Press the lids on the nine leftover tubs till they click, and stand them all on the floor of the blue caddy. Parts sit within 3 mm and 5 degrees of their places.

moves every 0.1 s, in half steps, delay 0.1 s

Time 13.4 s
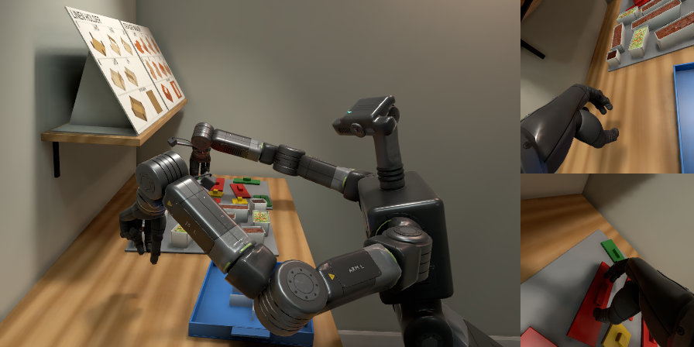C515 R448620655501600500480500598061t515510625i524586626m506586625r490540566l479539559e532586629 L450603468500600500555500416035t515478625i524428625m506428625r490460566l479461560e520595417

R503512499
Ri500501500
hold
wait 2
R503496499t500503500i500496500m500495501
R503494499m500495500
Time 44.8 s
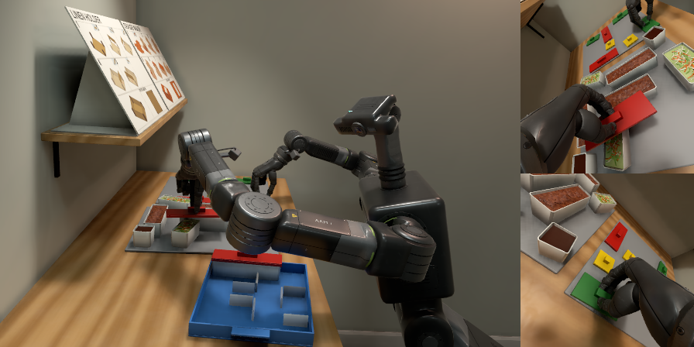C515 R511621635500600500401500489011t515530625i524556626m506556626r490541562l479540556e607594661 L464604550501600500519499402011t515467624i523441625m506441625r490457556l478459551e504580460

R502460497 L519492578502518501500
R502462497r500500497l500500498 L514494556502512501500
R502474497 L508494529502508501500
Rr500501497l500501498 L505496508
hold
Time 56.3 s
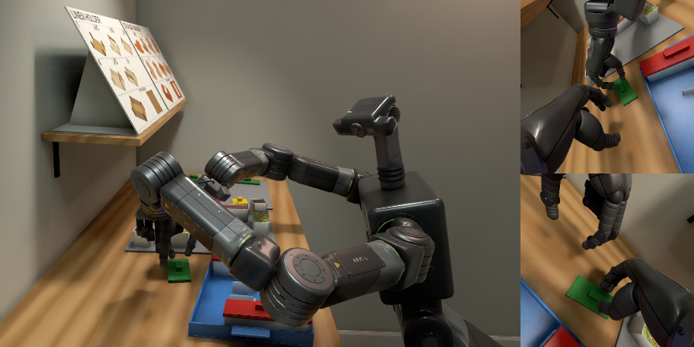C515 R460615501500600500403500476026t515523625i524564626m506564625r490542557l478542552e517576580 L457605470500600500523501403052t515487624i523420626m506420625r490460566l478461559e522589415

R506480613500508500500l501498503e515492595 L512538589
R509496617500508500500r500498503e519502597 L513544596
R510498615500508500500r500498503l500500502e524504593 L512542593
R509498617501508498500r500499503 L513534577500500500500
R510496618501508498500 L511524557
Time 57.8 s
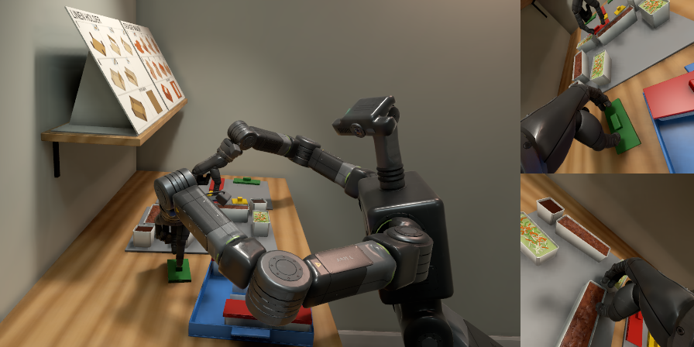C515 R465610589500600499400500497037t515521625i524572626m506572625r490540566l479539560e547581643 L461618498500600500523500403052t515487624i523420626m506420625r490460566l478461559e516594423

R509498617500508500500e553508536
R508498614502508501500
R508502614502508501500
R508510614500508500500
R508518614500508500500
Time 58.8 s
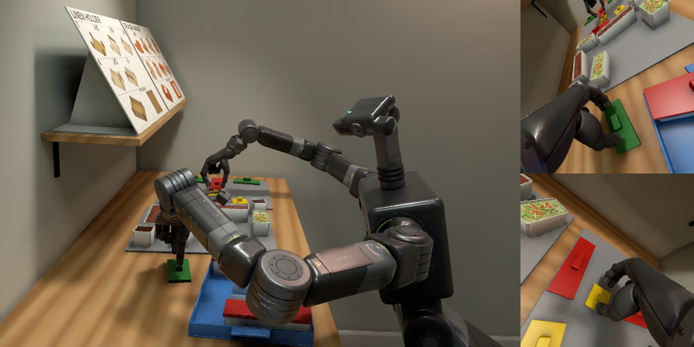C515 R468616644500600499401500510037t515521625i524572626m506572625r490540566l479539560e568587656 L461618499500600500523500403052t515487624i523420626m506420625r490460566l478461559e516594423

hold
hold
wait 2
R502508497t500507500i500494500m500495500 L501510498t500495500i500505500m500505500
R502518494 L500522500500502500500
R502524497t500507500i500494500m500495500 L501526498t500495500i500505500m500505500
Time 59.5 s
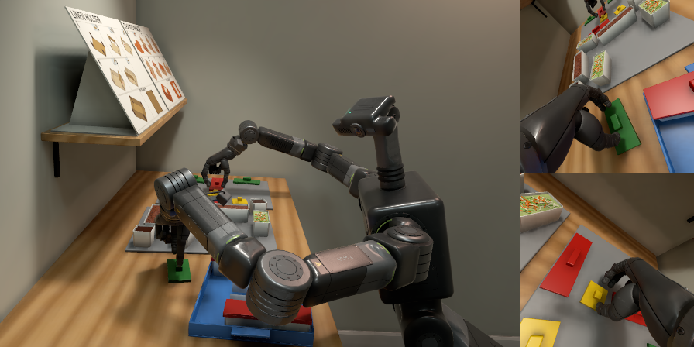C515 R468617646499600500401500511034t515522625i524571626m506571626r490540566l479539560e568588656 L461619499500600500523500403050t515486624i523421626m506421625r490460566l478461559e516594423

R502520497t500506500i500494500m500494500 L501520498t500496500i500506500m500505500
Rt500506500i500494500m500495500 L501510498t500496500m500505500
R502500497500498500500t500506500i500494500m500494500 Lt500496500i500506500m500505500
R501498498t500506500i500494500m500494500 Lt500496500i500506500m500505500
R501498498t500502500m500494500 Lt500495500i500506500m500505500
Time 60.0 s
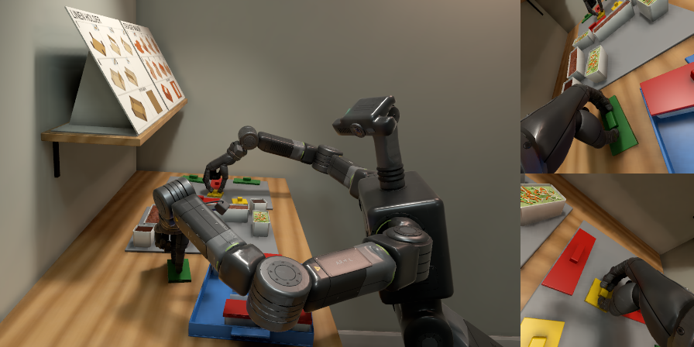C515 R468621645500600500401500510015t515532625i524561626m506562626r490540566l479539560e569590656 L460623499500600500522500402034t515479625i523430626m506429625r490460566l478461559e516597423

Rt501505498i500497499m500499499 Lt500495500i500506500m500505500
Rt501509497i499497498m500498498r500501498l500500498 Lt500500499i500501500m500505500
Rt501510497r500500497 Lt500495499i500503499m500502499
Rr500500497l501500497 Lt500492498i500504498r500500497l500500498
Rt501508498r500500497 Lt500493499i500503499m500500499
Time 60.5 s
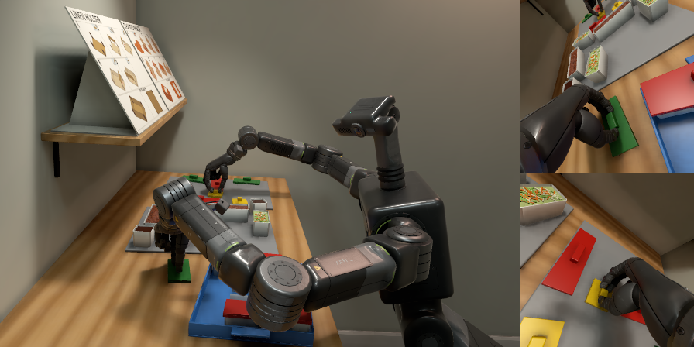C515 R468621645500600500400500510012t515533625i524560625m506561625r490540564l479539558e569590656 L460623499500600500522500402029t515478624i524434626m506434626r490460566l478461559e516597423

Rt501507498r500500497l501500497 Lt501494499r500500497l501500497
Lm500502499r500499498l501499498
R502494497 L501498498500498500500
R502480482r500501498l500501499 L496492495500492500500
R500462462 L488482492500484500500
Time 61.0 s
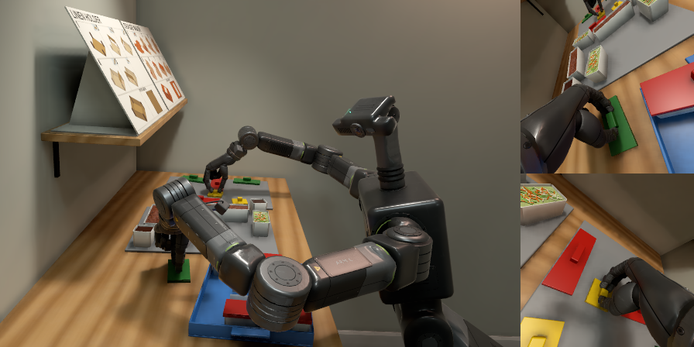C515 R468621645500600500401500510012t515533625i524560625m506561625r490540561l479539555e569590656 L460623499500600500522500403029t515477624i524434626m506433625r490459562l479460556e516597423

R496440438 L481474488502474501500e501480498
R497428422500498500500 L475472487500466500500
R496430405500496500500 L472472484500464500500
R497446396501496498500e455470474 L471476486500462500500
R496468391501496498500e456472472 L471480486502462501500
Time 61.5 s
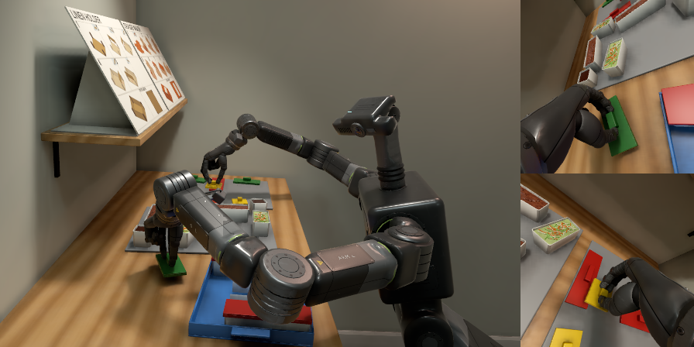C515 R468608629500600500400500509012t515533625i524560625m506561625r490541559l479540554e563584653 L455618496501600500544500410029t515477624i524434626m506433625r490459562l479460556e516593422

R497484386500496500500e457474470 L471478486501462503500
R496496384 L471478486499462502500
R498498385500496500500 L473478487500462500500
R496500384500496500500 L473480487500462500500
R495498385498496499500 L471480486499462502500
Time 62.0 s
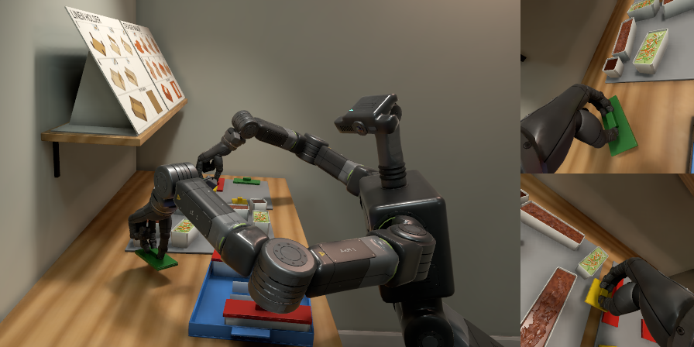C515 R466604601500600500400500506012t515533625i524560625m506561625r490541559l479540554e551579645 L447613493500600500572500430029t515477624i524434626m506433625r490459562l479460556e516588423

R497496386500496500500e445478446 L473478487499462502500
R498496385500496500500e447478442 L473476487500462500500
R498496385499496502500e445480434 L473478487500464500500
R495496385e447486431 L473478487499464502500
R496498386499496502500e448486425 L480482490499470502500
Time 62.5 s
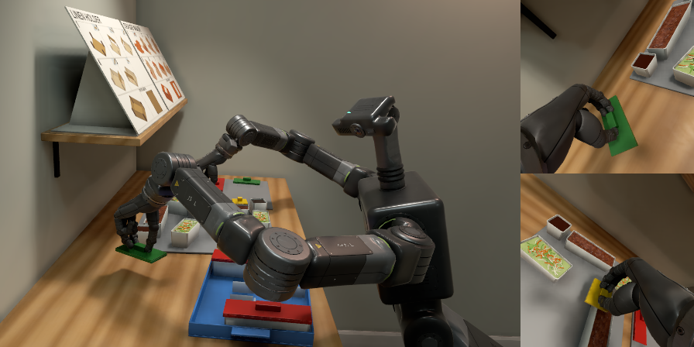C515 R465604571500600500400500502012t515533625i524560625m506561625r490541559l479540554e537574631 L439608489500600501591500458029t515477624i524434626m506433625r490459562l479460556e514584426

R498500385500496500500e452486419 L485486493500478500500
R497498386500496500500e455488414 L493494496500488500500t502494499r500500499l500500499
R495496385e462486411
R496496386499496502500
R497498386 L503496502
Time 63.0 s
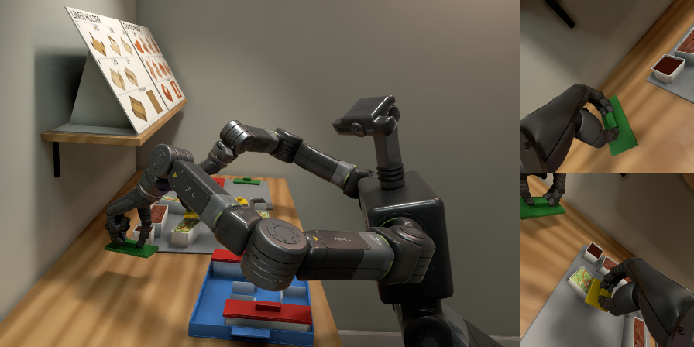C515 R463604541500600500400500499012t515533625i524560625m506561625r490541559l479540554e526570610 L435606487500600500597500474029t516477624i524434626m506433625r490459561l479460555e513582429

R496498386499496502500
R497502389500496500500e482498398
R500522407e487506413
R499548431499498502500e488520438
R500574462
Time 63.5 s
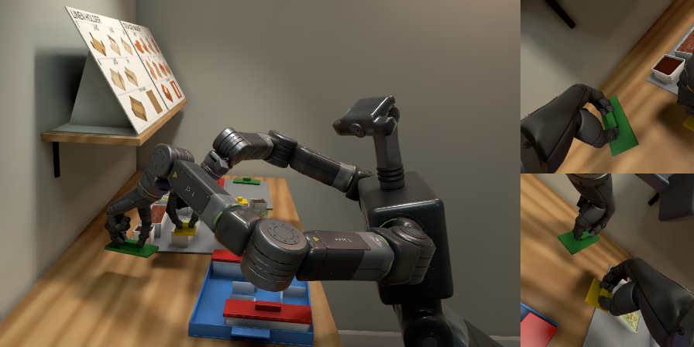C515 R462605513500600501400500496012t515533625i524560625m506561625r490541559l479540554e520569585 L435606487500600500597500474029t516477624i524434626m506433625r491459561l479460555e513582429

R500584488
R503568502
R502542504
R503516502
hold
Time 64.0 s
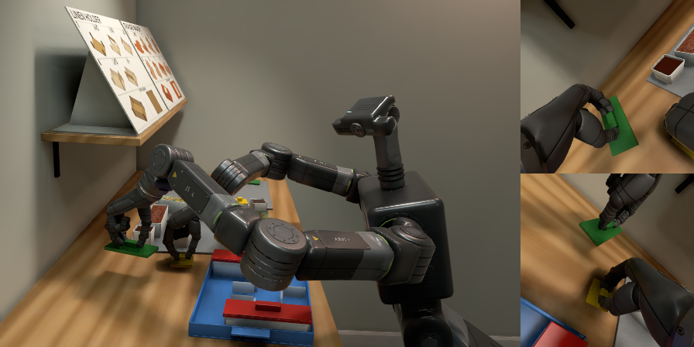C515 R461623508500600500400500496012t515533625i524560625m506561625r490541559l479540554e517577583 L435606488500600500596500474029t516477624i524434626m506433625r491459561l479460555e513582429

hold
hold
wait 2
R502498504
R503500507
L502496504
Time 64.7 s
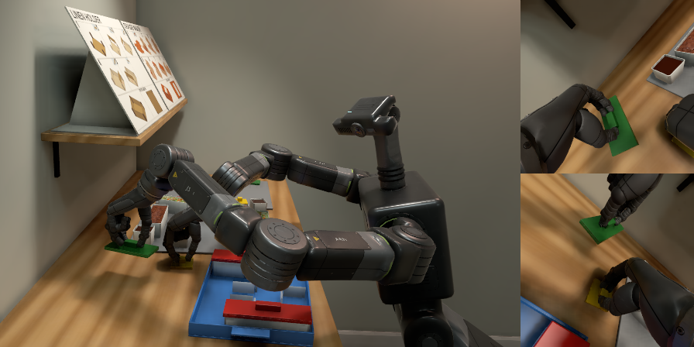C515 R461623508500600500400500496012t515533625i524560625m506561625r490541559l479540554e517578583 L435606487500600500597500474029t516477624i524434626m506433625r491459561l479460555e513582429

hold
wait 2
R502498501t500504499i500498500m500498499r500501500
R502496501t500501500i500499500m500499500r500501500 Lt500495499i499504499m500501500
Rt500499500i500501500m500501500r500499500
R503494502t500499500i500502500m500502500r500499500
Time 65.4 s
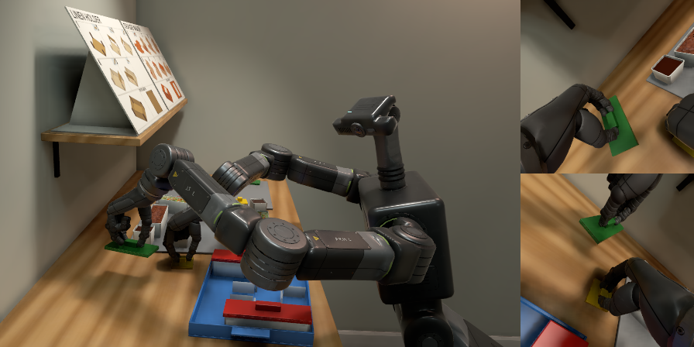C515 R461623508500600500400500496014t515532625i524560626m506561626r491541559l479540554e517578584 L435606488500600500596500474029t516477624i524434626m506433625r491459561l479460555e513581429

R506478502t500498500i500503500m500503500
R511458502500500500500t500497500i500503500m500503500
R527440498t500493500i500507500m500507500r500500502l500500502e508466498
R543434496t500491500i500509500m500509500l500499502e510462499
R548444495m500507500l500498503e511466502
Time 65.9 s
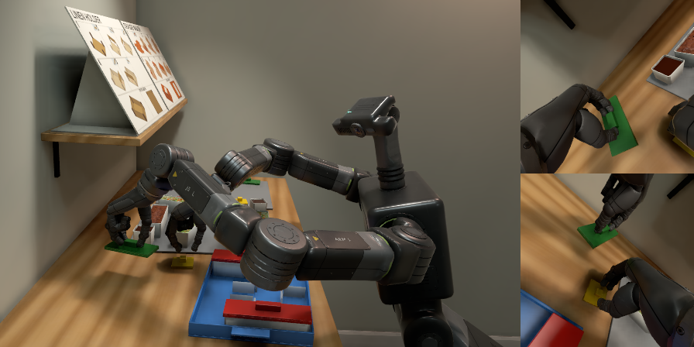C515 R465615508500600500400500496025t515527625i524567626m506567625r491540561l479540555e518574584 L435606488500600500597500474029t515477624i524434626m506433625r491459561l479460555e513582429

R542462498r500500502l500499503
R524482499l500500502
R509492501r499500502 Lt501494499m500502499
Rr499500502l500500501
Rl500500502 Lr499499499
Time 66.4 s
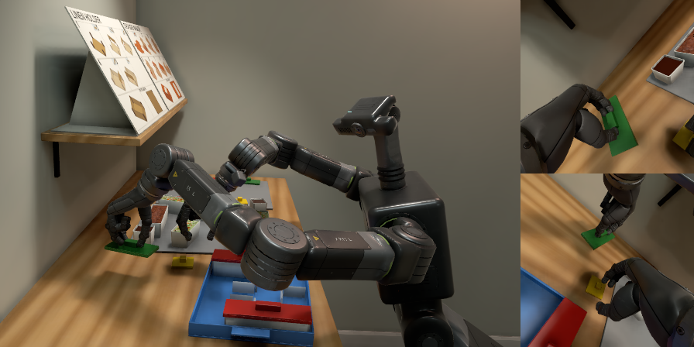C515 R471608507500600500400500496036t514522625i524572626m506573626r490540563l478539558e520569584 L435606488500600500597500474029t515477624i524434626m506433625r491459561l479460555e513581429

Rr500500502 B500499500
B502492500
B504478500
Rr500500501 B507462500
B509449500
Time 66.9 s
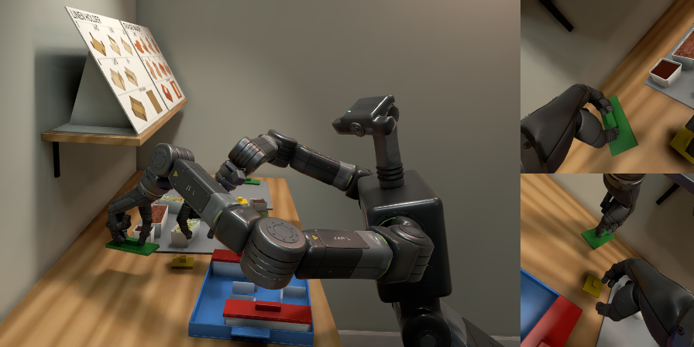C515 R471608511500600501400500496036t514521625i524572626m506573626r490540566l478539560e519568588 L435606492500600501597500474028t515477624i524434626m506433625r490458560l479460555e513581433

B510443500
B510443500
B509448500
B507460501
B505475501
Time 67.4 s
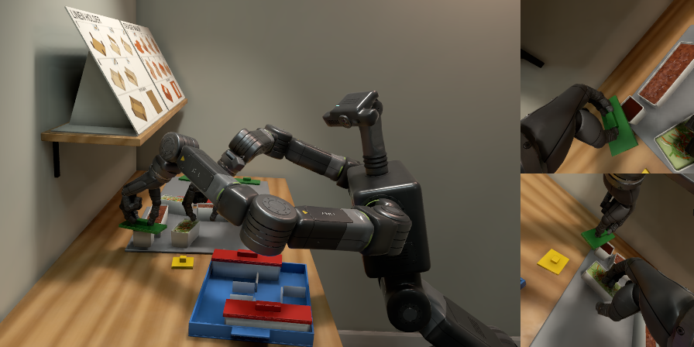C515 R469608542500600500400500496036t514521625i524572626m506573626r490540566l478539560e518569616 L433606522500600500597500474028t515477624i524434626m506433625r490458560l479460555e511581461

hold
hold
hold
hold
hold
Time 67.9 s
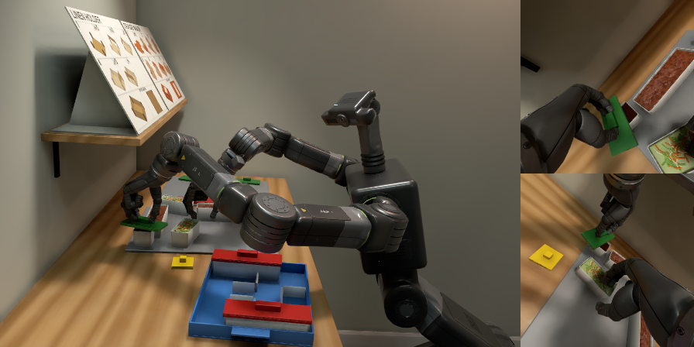C515 R469608544500600500400500495036t514521625i524572626m506573626r490540566l478539560e517568622 L433606524500600501597500474028t515477624i524434626m506433625r490458560l479460555e511582467

hold
hold
hold
R508498524500506500500 L505496522
R516498553500512500500 L509496549t501489498i499506498m500504499
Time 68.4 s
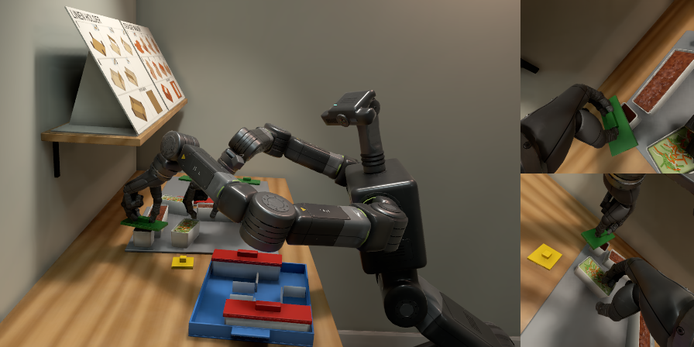C515 R469608545500600500400500496036t514521625i524572626m506573626r490540566l478539560e517569622 L433606525500600500597500474028t515477624i524434626m506433625r490458560l479460555e511581467

R522498588500520500500 L513494580t501483496i498509497m500506498r500500499l500500499
R528498605500526500500e516496579 L514492597t501481495i498510497m500507497r500499498l500499498
R529498614500528500500e523494586 L515492607r500499497
R530500612500528500500e527496584 L516492605t502485497i499509498m500506498l500499498
R531500615500528500500e531500582 L515492607t502486497i499508498r500499498l500500498
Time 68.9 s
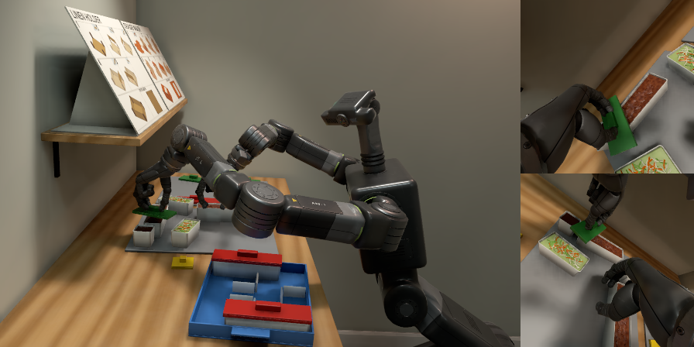C515 R475609569499600500401499516036t514521625i524572626m506573626r490540566l478539560e521568639 L436605547500600500597500474027t515476624i523434625m507434625r490458558l478459553e506579478

R531500615501528498500e535502579 L515494607
R531496615501530498500 L515492610
R532500613501530498500 L518494606e491484592
R531500615501528498500 L516492605
R529500614501528498500 L515492600
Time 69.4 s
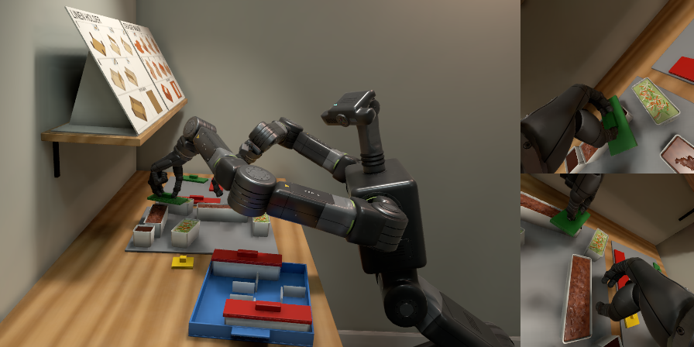C515 R482609598499600500409500540036t514521625i524572626m506573626r490540566l478539560e531568661 L439604575500600500597500474027t515476624i523434625m507434625r490457556l478459551e502576500

R530502612501528498500 L514496582
R529500611500528500500e559514567 L510496559
R530498609502528501500e566514564 L506496528
R530498609503528499500e564516555 L503496507
R531500610501528498500e568522553
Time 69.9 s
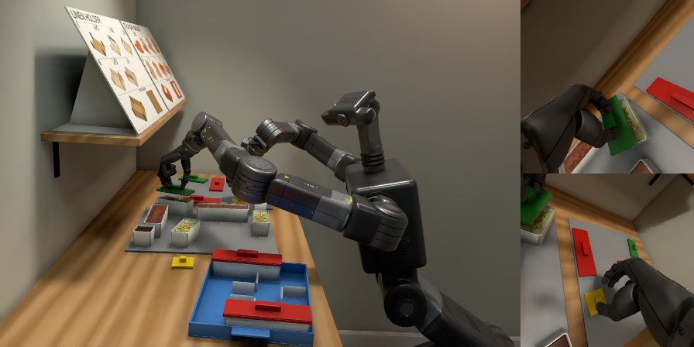C515 R490610628499600500421500562036t514521625i524572626m506573626r490540566l478539560e546572679 L441603591500600500597500474027t515476624i523434625m507434625r490457556l478459551e503574517

R530502612501528498500e570524550 L502496497
R530504612500528500500e567530543
R529504611502528501500e568530539
R530506609503528499500e567528533
R530506609501528498500e565526528
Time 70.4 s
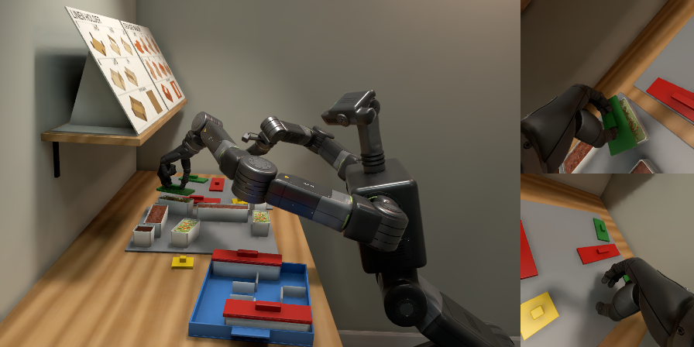C515 R497611657500600500439500579036t514521625i524572626m506573626r490540566l478539560e565579692 L441603591500600500597500474027t515476624i523434625m507434625r490457556l478459551e503574517

R530506609500530500500e563526524
R529508607502528501500
R524506589503524499500 Lt503485497
R520504565501516498500
R512500534500510500500
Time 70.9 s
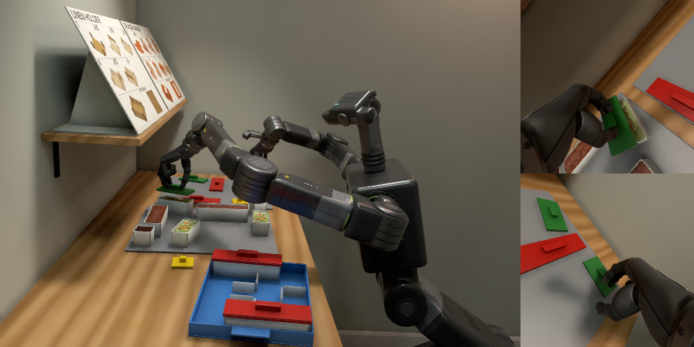C515 R504614683500600500459500591036t514521625i524572626m506573626r490540566l478539560e580585697 L441603591500600500597500474027t515476624i523434625m507434625r490457556l478459551e503574517

R505498510
hold
hold
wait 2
R500498496 L502498497
R502498494
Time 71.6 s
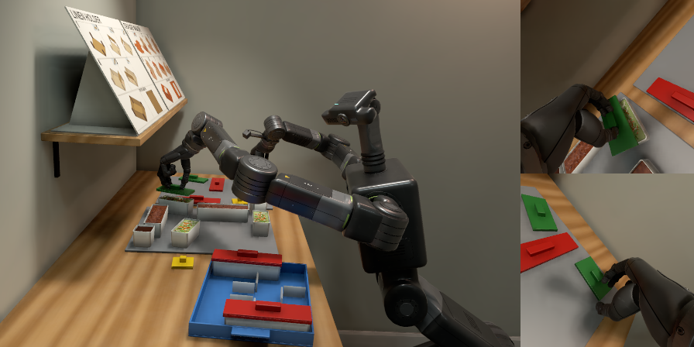C515 R505614686500600500462500592036t514521625i524572626m506573626r490540566l478539560e582586698 L441603591500600500597500474027t516476624i523434625m507434625r490457556l478459551e503574517

R502496494 L502498494
hold
L502496497
hold
L504504505
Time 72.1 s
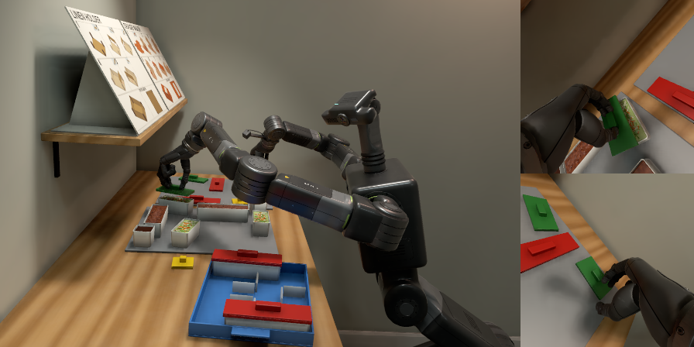C515 R505614685500600500462500592036t514521625i524572626m506573626r490540566l478539560e582586698 L441603591500600500597500474027t516476624i523434625m507434625r490457556l478459551e503574516

L504520517500498500500
L502532523
L502534515
L501532506
L502530497
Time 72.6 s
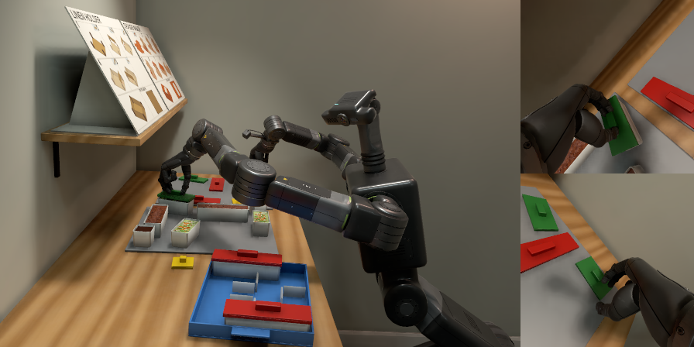C515 R505614686500600500462500592036t514521625i524572626m506573626r490540566l478539560e582586698 L441610595500600500597500475027t516476624i523434625m507434625r490457556l478459551e503577520

L502526497
L502530497t501484496m499505499e496508502
L501534498t501483495i499510497m499507498
Lt501481495i499511497m499508497
L499524497t501480495m500509497
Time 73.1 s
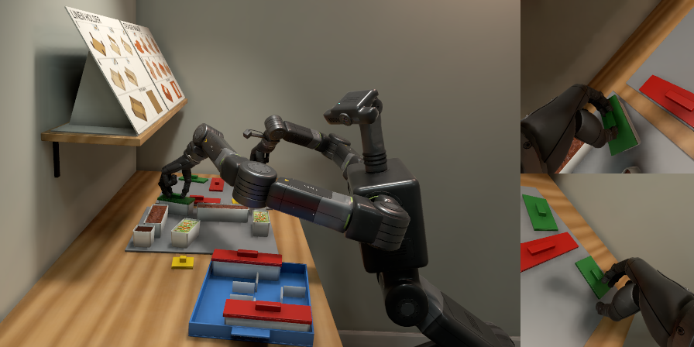C515 R505614685500600500462500592036t514521625i524572626m506573626r490540566l478539560e582586698 L441612595499600501597501475027t516475624i523433625m506434625r490457556l478459551e502578519

L501506498
L501482498
L501450498
L504424498t501483496i499510498m500507498r500500499
L507420497t502481495m499509497
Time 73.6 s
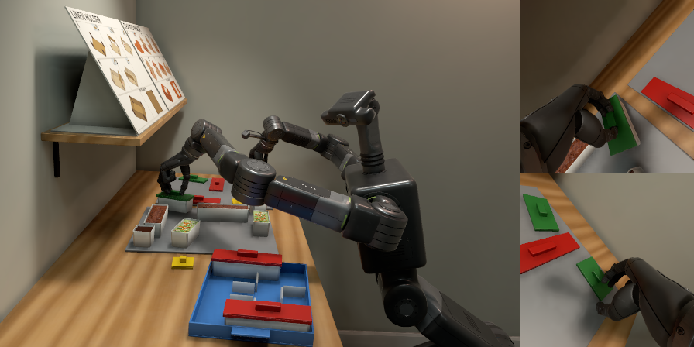C515 R504614686500600500462500592036t515521625i524572626m506573626r490540566l478539560e582586698 L441607595501600500597499475026t515475624i524434625m506434625r490457556l478459551e503577520

L507442497t502483496m499508497e514462519
L502470497t503481495i498511497
Lt504482495i497514496
L501498498500500500500m501502499
hold
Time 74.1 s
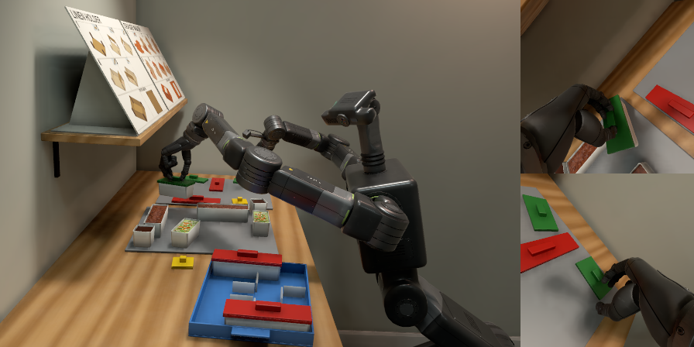C515 R505614685500600500462500592036t515521625i524572626m506573626r490540566l478539560e582586698 L441597595500600500597500475022t514473624i525433626m505439623r490457556l478459551e505570522

L504496498t505482495
hold
hold
hold
L512494477500498500500
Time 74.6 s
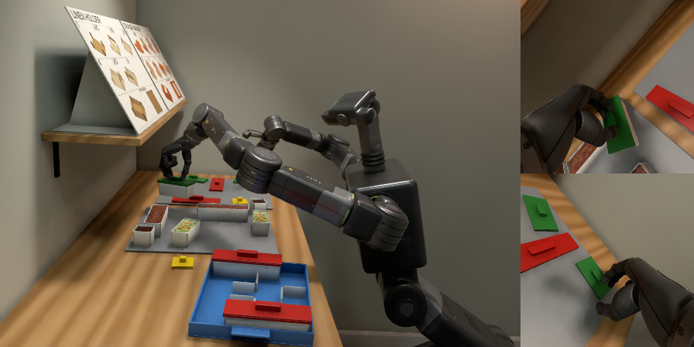C515 R505614685500600500462500592036t515521625i524572626m506573626r490540566l478539560e582586698 L441597595500600500597500475023t515473624i525433626m506439623r490457556l478459551e505569522

L522488455500496500500
L533480426502492501500i497515495
L541478410502492501500
L548480400500492500500
L549482398500492500500e513488399
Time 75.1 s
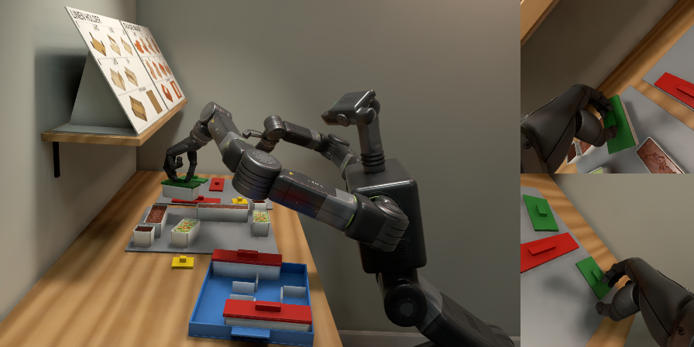C515 R505614685500600500462500592036t514521625i524572626m506573626r490540566l478539560e582586698 L448594579499600500598501480023t515473624i524432626m506439623r490457556l478459551e504568507

L549482398501490498500t505482495m500501500
L549484398501490498500
L549488398501492498500
L548490395500492500500
L548492395498492499500
